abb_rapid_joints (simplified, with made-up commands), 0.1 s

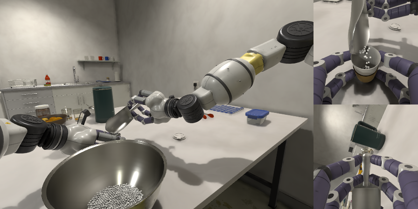R joints 120 -4 -126 90 -160 56 104, 933 203 193, 93 34 -12, 2 -38 -93, 17, tips 30 -20 234, 29 23 234, -29 19 234, -29 -17 233. L joints -66 120 55 92 -18 36 -165, 849 352 53, 41 -77 -48, -88 -47 0, 54, tips 29 40 234, 29 -40 234, -29 -40 234, -29 40 234. Torso joints 468. Camera 196 455 372, 87 -45 -21, -47 -88 -3
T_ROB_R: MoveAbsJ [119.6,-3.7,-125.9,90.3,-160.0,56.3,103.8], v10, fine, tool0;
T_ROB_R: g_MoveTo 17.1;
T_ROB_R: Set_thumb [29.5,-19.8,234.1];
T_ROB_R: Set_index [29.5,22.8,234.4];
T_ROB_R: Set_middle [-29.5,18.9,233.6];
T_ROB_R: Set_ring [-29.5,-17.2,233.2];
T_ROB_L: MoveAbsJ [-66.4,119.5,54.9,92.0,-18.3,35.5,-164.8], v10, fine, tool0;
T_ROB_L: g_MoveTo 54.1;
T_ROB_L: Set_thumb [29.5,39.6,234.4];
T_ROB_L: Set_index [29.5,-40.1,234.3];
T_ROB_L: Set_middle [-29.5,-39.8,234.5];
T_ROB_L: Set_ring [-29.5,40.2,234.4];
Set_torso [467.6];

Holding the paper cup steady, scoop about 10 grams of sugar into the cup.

T_ROB_R: MoveAbsJ [120.0,-4.6,-127.9,90.8,-163.6,57.6,107.8], v80, fine, tool0;
T_ROB_R: g_MoveTo 2.2;
T_ROB_R: Set_thumb [29.5,9.4,219.7];
T_ROB_R: Set_index [29.5,-21.0,211.6];
T_ROB_R: Set_middle [-29.5,-20.1,213.6];
T_ROB_R: Set_ring [-29.5,21.0,212.7];
T_ROB_L: MoveAbsJ [-66.5,119.5,54.9,92.0,-18.3,35.5,-164.8], v10, fine, tool0;
T_ROB_L: g_MoveTo 39.5;
T_ROB_L: Set_thumb [29.5,37.6,233.8];
T_ROB_L: Set_index [29.5,-36.4,233.9];
T_ROB_L: Set_middle [-29.5,-37.3,234.5];
T_ROB_L: Set_ring [-29.5,37.3,234.5];
